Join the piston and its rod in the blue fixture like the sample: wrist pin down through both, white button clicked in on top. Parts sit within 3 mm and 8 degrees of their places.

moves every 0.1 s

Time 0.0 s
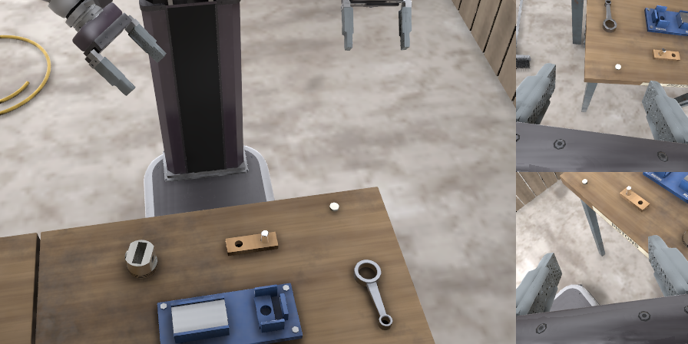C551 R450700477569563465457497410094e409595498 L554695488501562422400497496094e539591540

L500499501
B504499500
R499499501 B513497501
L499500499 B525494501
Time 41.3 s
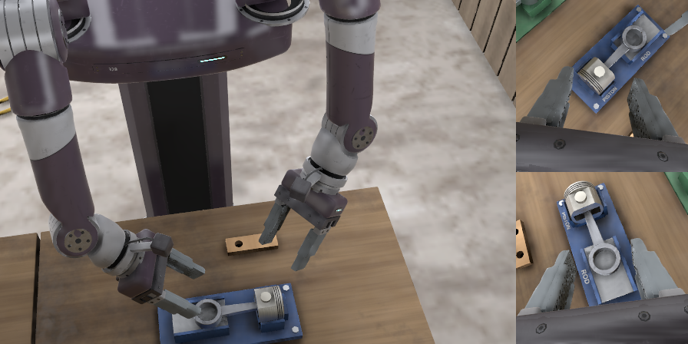C551 R476731381568573498497500400060e427629417 L509720393458580458429500571060e525608439

hold
hold
hold
hold
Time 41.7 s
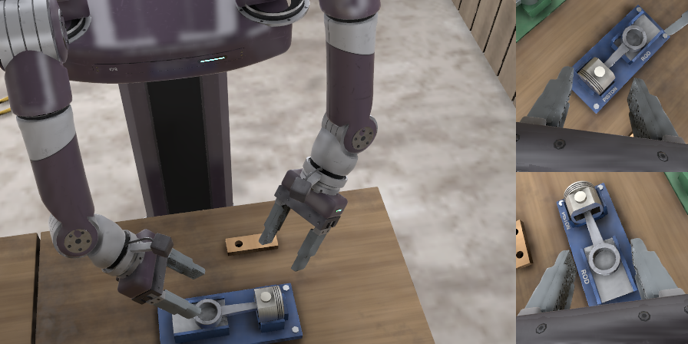C551 R476731381568573498497500400060e427629417 L509720393458580458429500571060e525608439

hold
hold
hold
hold
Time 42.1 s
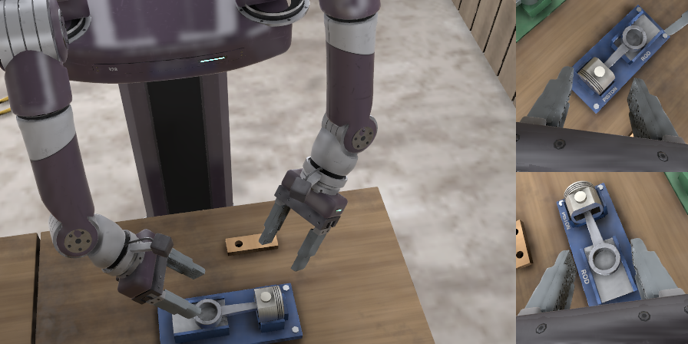C551 R476731381568573498497500400060e427629417 L509720393458580458429500571060e525608439

done
